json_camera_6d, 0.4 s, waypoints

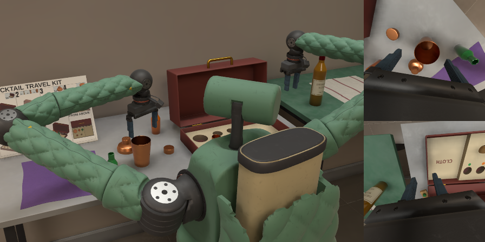R 481 -151 1889, 0 89 45, -85 24 -48, 40. L -154 34 1705, 0 89 46, -71 32 -62, 110. Base. Camera 956, 0 -89 -45
{"right": {"position": [0.481, -0.151, 1.889], "rotation": [0.535, 0.383, -0.753, -0.845, 0.238, -0.478], "gripper": 0.040}, "left": {"position": [-0.154, 0.034, 1.705], "rotation": [0.702, 0.325, -0.633, -0.712, 0.321, -0.625], "gripper": 0.110}, "base": [0.000, 0.000, 0.000]}

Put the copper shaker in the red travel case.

{"right": {"position": [0.481, -0.150, 1.890], "rotation": [0.534, 0.382, -0.754, -0.845, 0.238, -0.478], "gripper": 0.040}, "left": {"position": [-0.165, 0.047, 1.710], "rotation": [0.703, 0.326, -0.632, -0.711, 0.316, -0.628], "gripper": 0.110}, "base": [0.000, 0.000, 0.000]}
